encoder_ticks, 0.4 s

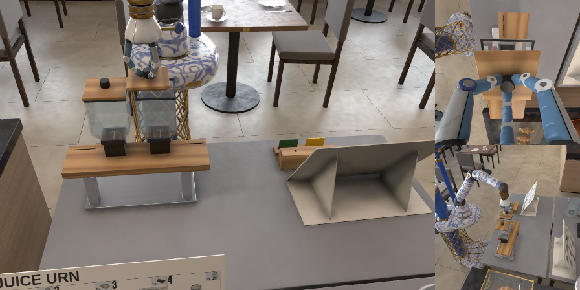R joints -4 31 -44 77 22 80 7, 521 -206 411, 1 1 -100, 69 -72 0, 19, tips 0 -18 145, 15 8 145, -16 9 145. Torso joints 588. Base. Camera 1429 -423 891, -71 34 -62, 40 91 3
2007,2402,1552,2920,2298,2959,2125,19,0,-18,145,15,8,145,-16,9,145,588,0,0,2048

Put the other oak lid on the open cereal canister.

2001,2404,1552,2922,2296,2959,2136,5,0,-1,135,-7,-5,130,5,-5,131,588,0,0,2048
